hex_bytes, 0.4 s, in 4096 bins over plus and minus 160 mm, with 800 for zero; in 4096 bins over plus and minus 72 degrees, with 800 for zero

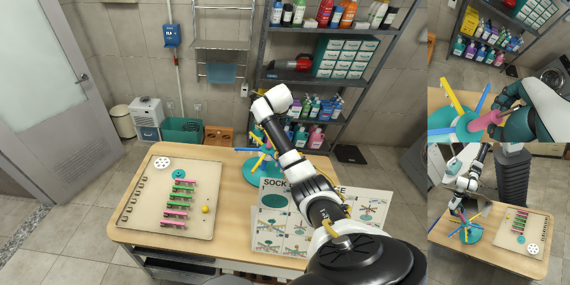R 256 492 633, -1 100 1, 61 0 80, 18, tips 15 29 124, 23 63 125, 6 61 124, -10 42 56, -22 42 52. Base. Head -30 42. Camera 790, 0 67 74, 100 0 0

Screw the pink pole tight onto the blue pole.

8097FC80A7FF7F8C81F8380A80480380980F8098018107FD7FD8127F9800800800800800800800800
